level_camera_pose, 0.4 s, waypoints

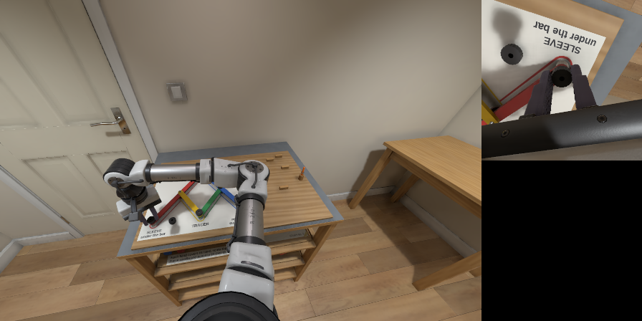R -325 523 324, 0 100 0, -77 0 -63, 25. Base. Camera 1374, 0 62 79, 100 0 0
R419631331500600500423500437025 B500500500

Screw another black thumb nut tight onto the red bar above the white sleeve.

R419631331500600500402500518019
